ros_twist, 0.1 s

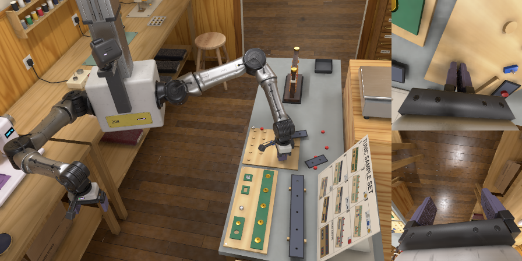R 576 -71 237, 0 0 -100, 0 -100 0, 94. L 223 684 27, 0 0 -100, -100 -7 0, 6. Base. Camera 1348 426 1243, -74 -8 -66, 1 99 -12

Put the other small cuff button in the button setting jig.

right_twist: {linear: {x: 0.000, y: 0.000, z: 0.000}, angular: {x: 0.00, y: 0.00, z: 0.00}}
right_gripper: {position: 0.094}
left_twist: {linear: {x: 0.000, y: 0.000, z: 0.000}, angular: {x: 0.00, y: 0.00, z: 0.00}}
left_gripper: {position: 0.000}
cmd_vel: {linear: {x: 0.000, y: 0.000}, angular: {z: 0.00}}
